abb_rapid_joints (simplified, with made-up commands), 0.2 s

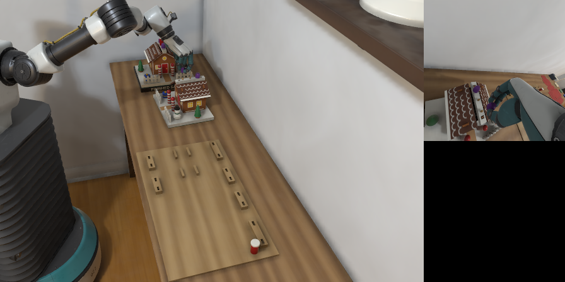R joints -10 126 103 86 -80 126, 457 -574 195, 1 0 -100, -21 -98 0, 11, tips 15 33 124, 24 60 126, 6 59 125, -10 43 56, -22 42 51. Torso joints 185. Base. Camera -965 -999 955, 78 16 -60, 23 -97 3
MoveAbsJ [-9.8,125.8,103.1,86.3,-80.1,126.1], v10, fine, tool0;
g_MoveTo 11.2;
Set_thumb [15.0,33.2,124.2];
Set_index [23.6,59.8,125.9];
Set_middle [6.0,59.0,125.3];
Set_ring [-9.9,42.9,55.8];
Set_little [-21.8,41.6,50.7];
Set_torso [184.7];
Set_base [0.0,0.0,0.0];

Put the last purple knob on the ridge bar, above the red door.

MoveAbsJ [-11.0,126.0,103.3,86.1,-79.1,126.8], v40, fine, tool0;
g_MoveTo 0.0;
Set_thumb [16.0,46.1,120.4];
Set_index [22.3,52.6,123.6];
Set_middle [5.5,53.2,123.3];
Set_ring [-10.1,43.2,55.6];
Set_little [-21.3,41.1,51.3];
